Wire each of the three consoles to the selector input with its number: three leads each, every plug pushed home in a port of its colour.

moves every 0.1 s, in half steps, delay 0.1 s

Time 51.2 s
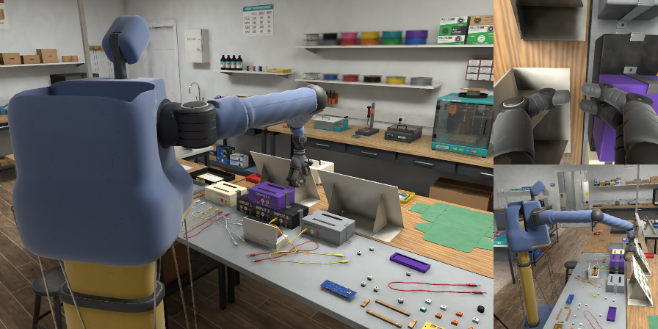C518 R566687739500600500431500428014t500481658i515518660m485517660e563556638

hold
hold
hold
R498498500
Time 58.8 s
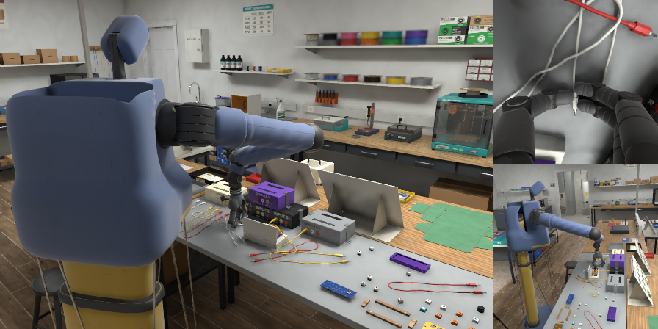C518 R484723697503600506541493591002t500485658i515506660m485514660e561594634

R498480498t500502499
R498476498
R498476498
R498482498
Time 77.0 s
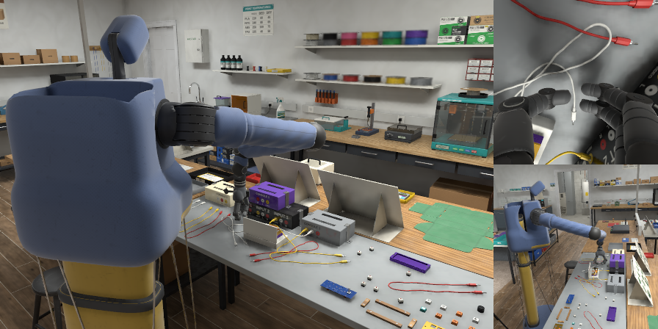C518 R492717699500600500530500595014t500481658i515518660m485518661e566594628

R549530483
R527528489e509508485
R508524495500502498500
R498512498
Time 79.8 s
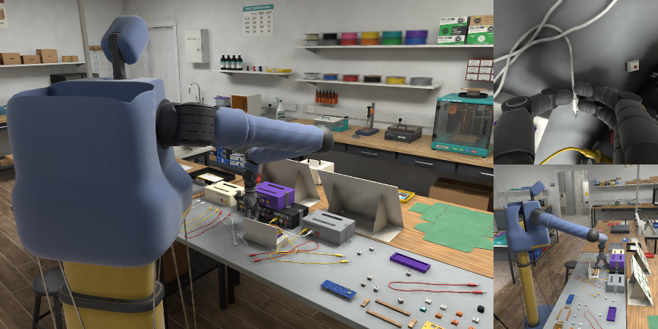C518 R501721696500600500531500595003t500485659i515506660m485514660e569594623

R496486498t500502499m500497499
R498494498
hold
hold
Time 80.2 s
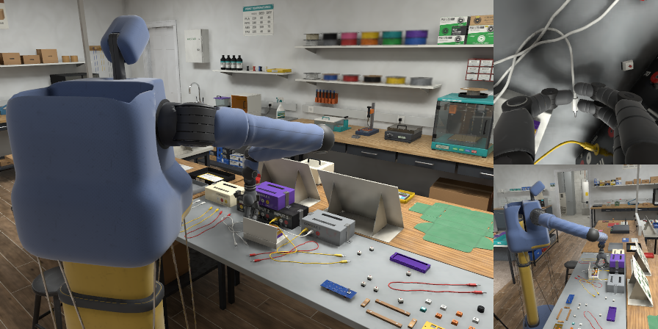C518 R501719696500600500531500595003t500485659i515506660m485514660e569593623

R498472498
R498444498
R500418498500498500500e515458492
R502400496500498500500e517450490
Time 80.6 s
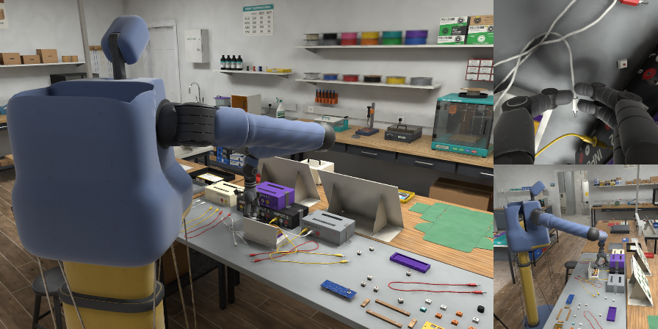C518 R501712696500600500531500595003t500485659i515506660m485514660e572588622

R505388493502494500500e520444484
R509386491502490500500e522442480
R515386488504482498500i500498499
R519388486506474497500t500503499
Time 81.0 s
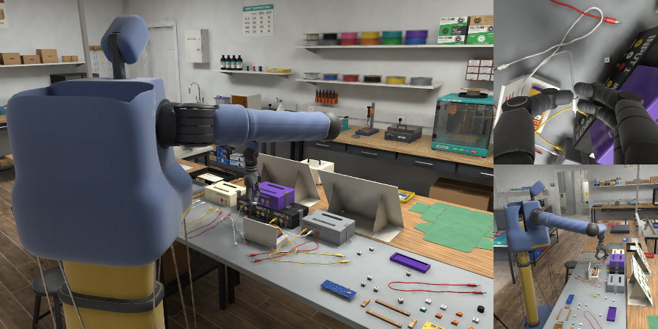C518 R503688695501600503525497597002t500485659i515506661m485514660e577575617

R530394481512460499500m500497499
R542404474516446500500t500503498i500497498e551454404
R549440469520438502500t500503498e553464384
R551476469521436504500m500496498e551486370
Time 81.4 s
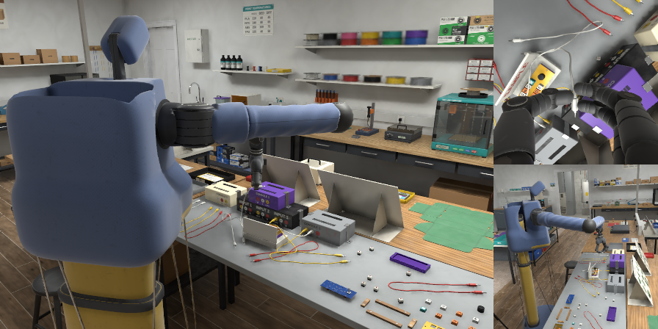C518 R511667690498599514491486599002t500485659i515506660m485514660e587565598

R549520471519438506500
R548558473519440508500
R544584477517448508500
R534598480513462509500
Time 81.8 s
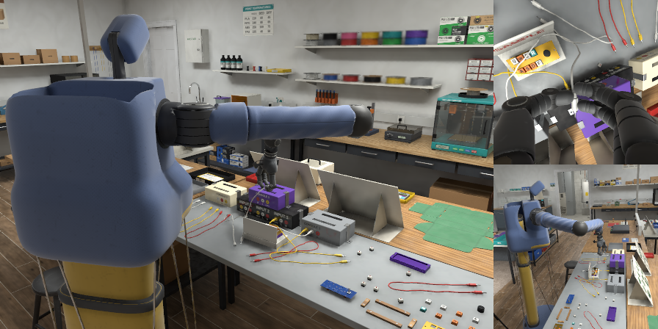C518 R522674685485596524449472581001t500485658i515505660m485514660e594570575

R525606487509474507500e505532465
R517610490507482505500e501530486
R511610493504490504500
R507608493502496502500
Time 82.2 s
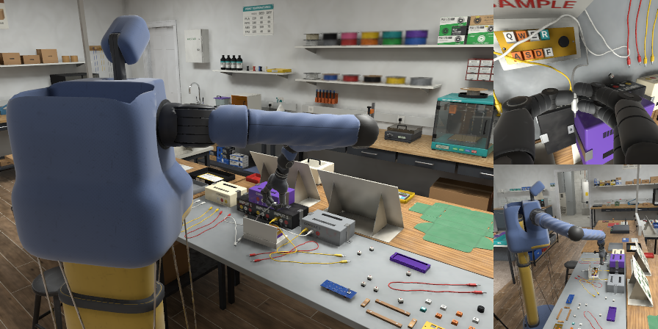C518 R527698682476594525436465569001t500485658i515505660m485514660e594577572

R505596493502498500500
R501576494
R498546496
R498518498
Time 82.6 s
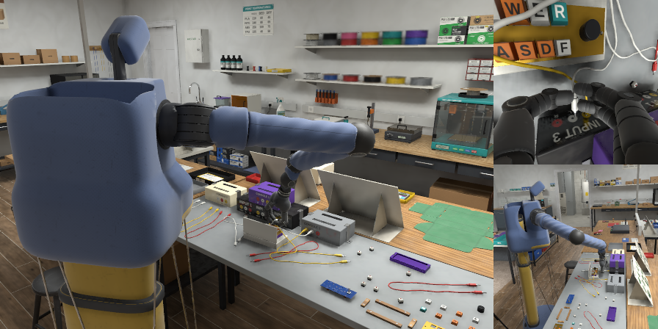C518 R528717682474593525435464568001t500485658i515505660m485514660e592584575

R498502498i500498499m500497499
Rt500502499
hold
R500496502502504498500i500499500
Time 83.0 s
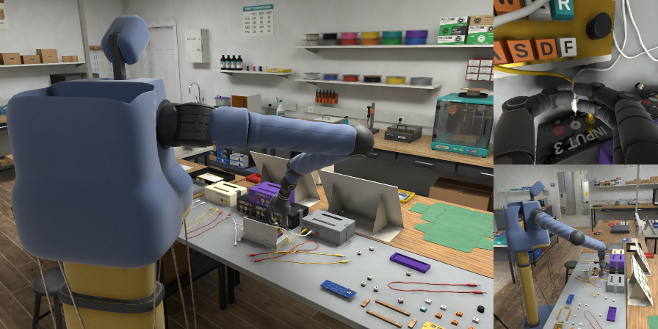C518 R528718682475593525436464568001t500485658i515505660m485513660e592584575

R505496510504508498500
R507496511504508498500e500496502
R507496509
R505496510
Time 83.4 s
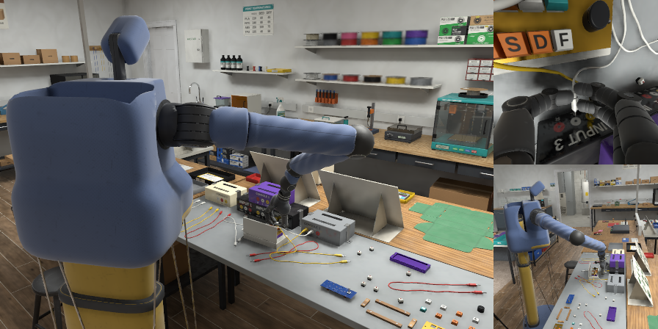C518 R530718684477593528438464570001t500485659i515505660m485513660e592584575

R505496508
R505496506
R502498504
R500498502
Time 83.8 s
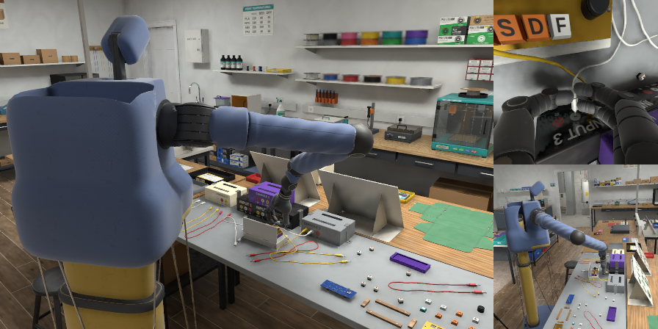C518 R531718686477593528438464570001t500485659i515505660m485513660e592584576

hold
R500496500
hold
hold
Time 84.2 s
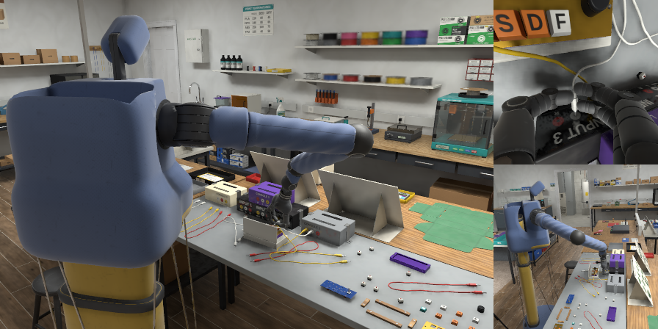C518 R531718686477593528438464570001t500485659i515506660m485513660e592584576

Rt500506498i500496498m500495498
R500496500t500510494i500492495m500491495
R502496502t500512493i500491495m500490495
R502496504t500512493i500491495m500489495
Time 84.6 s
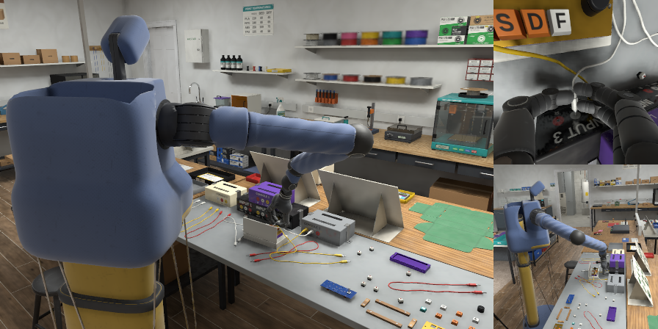C518 R531718686477593528438464570000t500486659i515504659m485513660e592584576

R505498506i500491495
R509498509t500513492m500488494
R509498509i500490494
R511496511t500514491m500487493
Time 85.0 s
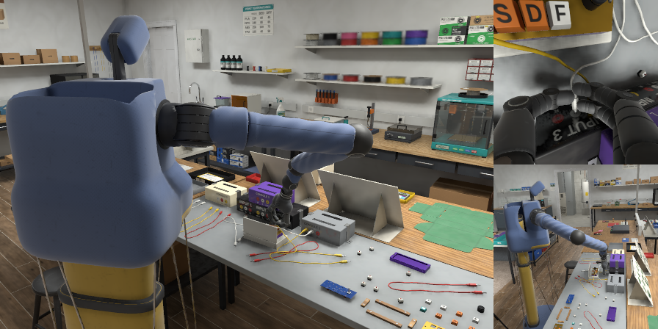C518 R532718687477593528438464570000t500487659i515503660m485513660e592584576

R509496511
Rt500515491i500489494m500486493
R502496502
R500496500
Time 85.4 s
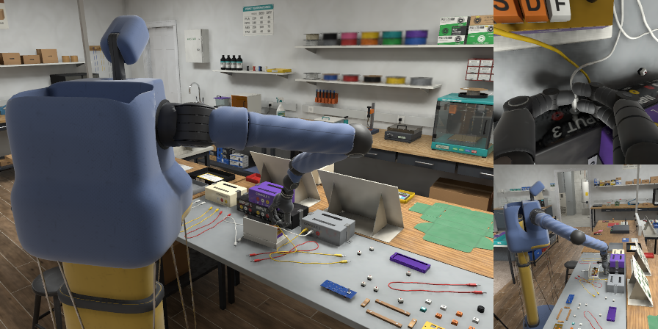C518 R533718688477593528438464570000t500487659i515503660m485513661e592584577

R498498498t500516489i500488492m500485491
R496498496
Rt500517488i500487491m500484491
hold
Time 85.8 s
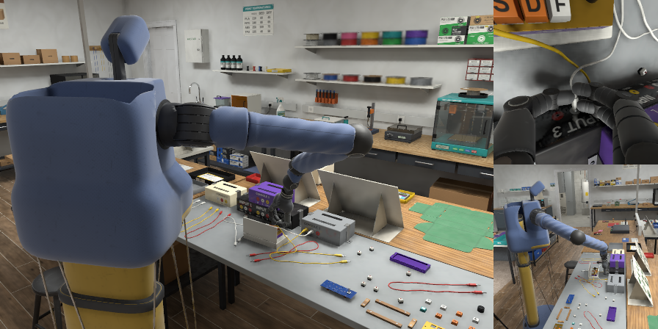C518 R533718688478593529438464570000t500487659i515503660m485513661e592584576

hold
Rt500516490i500489493m500486492
Rt500507494i500499496m500493495
Rt500497499i500511500m500502499
Rt500494500i500514500m500505499
Rt500493501i500514502m500506500
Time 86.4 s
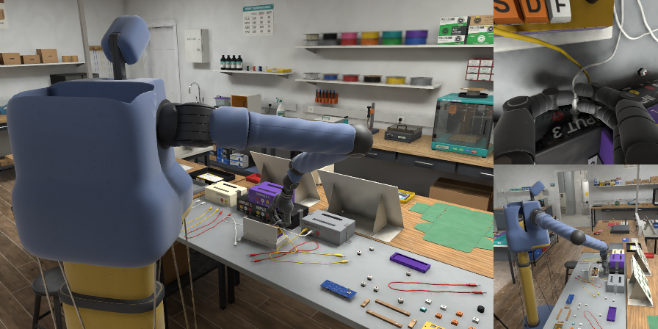C518 R533718688477593528438464570005t500485658i515511659m485514660e592584576

Ri500508501
Rt500498500i500503500m500502500
hold
R497488494500500498500t500501500i500499500m500499500
